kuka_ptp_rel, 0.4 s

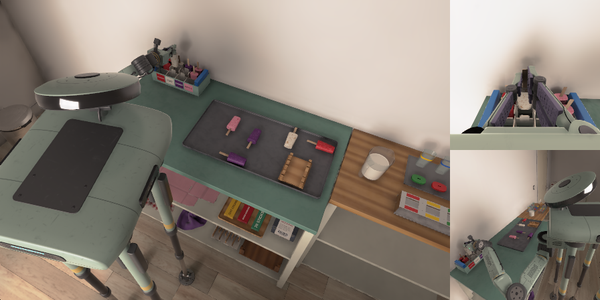R joints -73 87 74 118 -47 -44 133, 866 67 197, 94 -21 -26, -21 -98 0, 9. Torso joints 617. Base. Camera -385 -463 1124, 60 12 -79, 22 -98 2

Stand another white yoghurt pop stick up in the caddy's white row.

PTP_REL {A1 -0.05, A2 -0.31, A3 0.31, A4 0.08, A5 0.45, A6 0.14, A7 -0.07}
GRIP(6.5)
